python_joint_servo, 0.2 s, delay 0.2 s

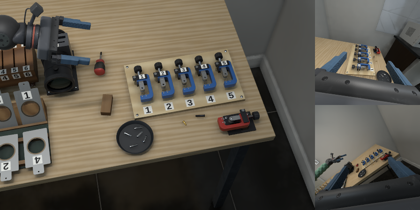R joints 27 74 -16 142 65 -25 -134, 599 -223 261, 67 74 -7, 67 -64 -37, 110. L joints 102 89 -95 122 -63 23 -22, 703 406 248, 71 -65 -26, -67 -74 2, 110. Torso joints 498. Camera 307 -236 1182, 36 34 -87, 70 -71 1
right.servo_j([0.464, 1.293, -0.276, 2.483, 1.126, -0.428, -2.337])
right.gripper.move(0.110)
left.servo_j([1.784, 1.556, -1.663, 2.137, -1.107, 0.396, -0.392])
left.gripper.move(0.110)
torso.move(0.498)

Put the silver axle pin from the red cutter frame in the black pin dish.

right.servo_j([0.461, 1.295, -0.273, 2.485, 1.126, -0.426, -2.335])
left.servo_j([1.818, 1.338, -1.647, 2.113, -1.552, 0.651, 0.189])
left.gripper.move(0.090)
